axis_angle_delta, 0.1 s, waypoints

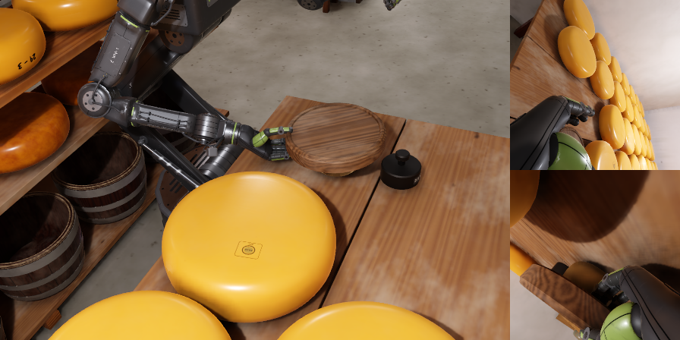R 411 -256 89, 86 32 40, 40 8 -91, 33, tips 15 27 124, 21 75 125, 4 75 125, -12 72 121, -27 69 109. L 520 52 380, -9 -99 9, -90 12 41, 96, tips 15 12 123, 21 -106 124, 4 -106 125, -13 -107 122, -28 -104 102. Camera 856 -1217 883, -39 66 -64, 89 44 -8

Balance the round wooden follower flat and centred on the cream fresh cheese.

right position: 0.1 0.3 0.0; rotation: 0.30 -0.95 -0.01 0.7; gripper: 1.4; thumb: 0.0 0.2 0.0; index: 0.0 -0.1 0.0; middle: 0.0 -0.1 0.0; ring: 0.0 -0.1 0.0; little: 0.0 -0.1 0.0
left position: 0.0 0.0 0.0; rotation: -0.80 -0.60 0.05 0.1
